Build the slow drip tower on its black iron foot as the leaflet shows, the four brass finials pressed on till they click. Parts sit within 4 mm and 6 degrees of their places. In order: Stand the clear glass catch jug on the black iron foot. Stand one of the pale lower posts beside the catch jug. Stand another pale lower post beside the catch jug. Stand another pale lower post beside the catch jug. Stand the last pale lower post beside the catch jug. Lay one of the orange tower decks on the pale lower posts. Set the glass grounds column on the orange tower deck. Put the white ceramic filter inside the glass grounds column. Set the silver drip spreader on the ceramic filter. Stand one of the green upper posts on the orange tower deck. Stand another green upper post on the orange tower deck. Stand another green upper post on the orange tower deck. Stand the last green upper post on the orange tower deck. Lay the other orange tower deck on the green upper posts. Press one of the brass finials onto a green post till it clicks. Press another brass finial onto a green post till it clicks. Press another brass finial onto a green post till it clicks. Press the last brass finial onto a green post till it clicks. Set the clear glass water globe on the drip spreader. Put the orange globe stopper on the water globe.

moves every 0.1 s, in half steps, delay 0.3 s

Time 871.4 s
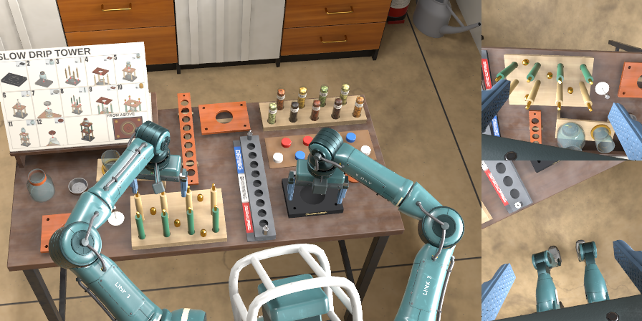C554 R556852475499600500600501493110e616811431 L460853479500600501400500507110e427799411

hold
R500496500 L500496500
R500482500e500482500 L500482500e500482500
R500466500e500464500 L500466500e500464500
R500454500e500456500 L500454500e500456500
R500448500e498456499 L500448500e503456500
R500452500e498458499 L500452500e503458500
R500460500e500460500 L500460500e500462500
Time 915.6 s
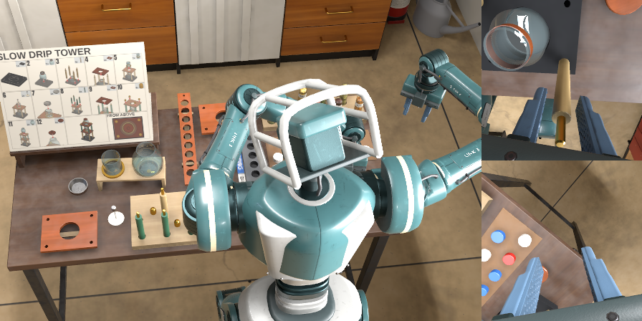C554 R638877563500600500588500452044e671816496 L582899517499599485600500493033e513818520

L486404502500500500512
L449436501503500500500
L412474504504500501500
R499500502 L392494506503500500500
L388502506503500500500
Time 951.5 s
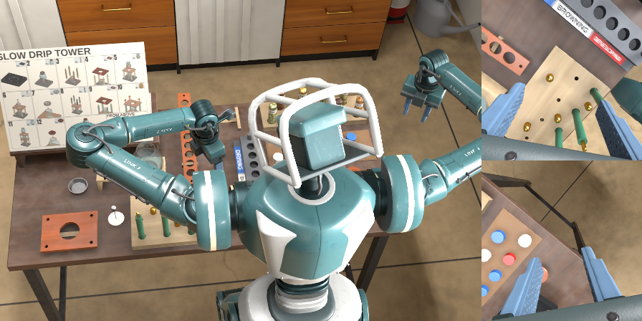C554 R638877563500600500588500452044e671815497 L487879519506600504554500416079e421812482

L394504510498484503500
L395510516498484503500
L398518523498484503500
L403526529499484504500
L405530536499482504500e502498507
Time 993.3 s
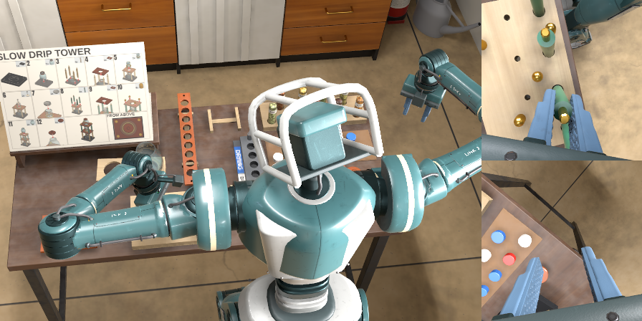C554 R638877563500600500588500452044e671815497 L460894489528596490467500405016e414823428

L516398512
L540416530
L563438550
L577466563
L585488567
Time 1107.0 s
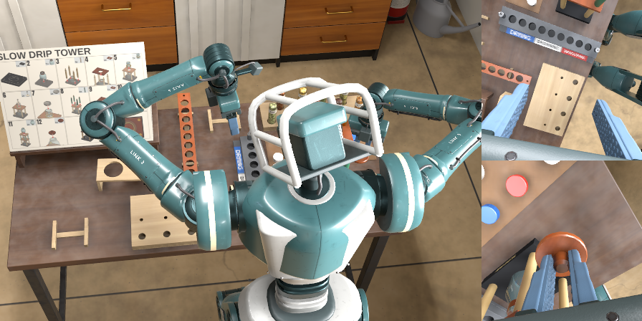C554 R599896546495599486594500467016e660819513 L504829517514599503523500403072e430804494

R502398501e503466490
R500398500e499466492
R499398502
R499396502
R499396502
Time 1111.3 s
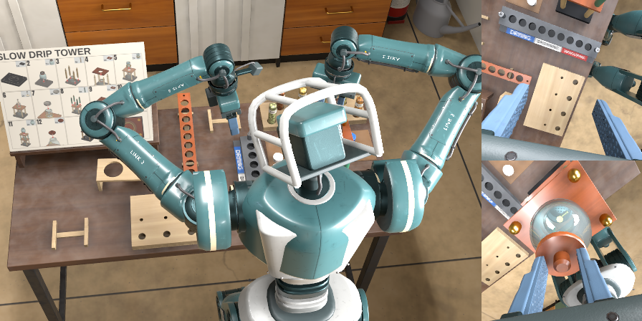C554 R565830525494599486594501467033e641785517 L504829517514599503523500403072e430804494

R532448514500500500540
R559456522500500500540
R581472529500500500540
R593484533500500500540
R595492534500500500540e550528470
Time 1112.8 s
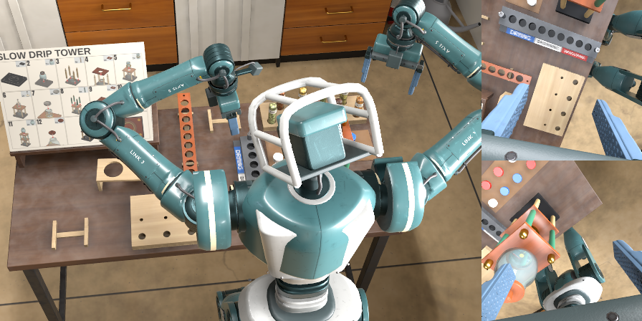C554 R602816537495599486594500467110e660791503 L504829516514599504523500403072e430804494

hold
hold
hold
hold
hold
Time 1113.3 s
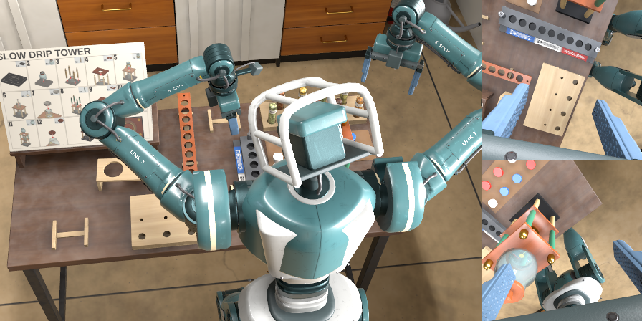C554 R602816537495599486594500467110e660791503 L504829517514599503523500403072e430804494

hold
hold
hold
hold
hold
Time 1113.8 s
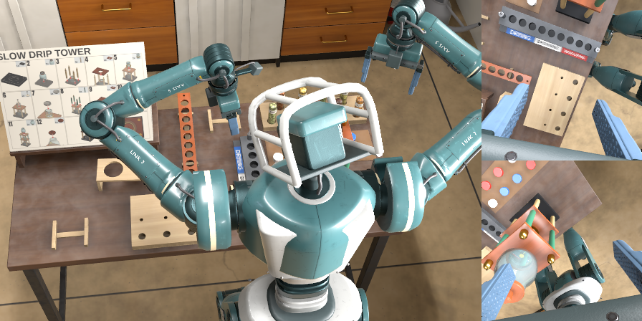C554 R602816537495599486594500467110e660791503 L504829517514599503523500403072e430804494

done
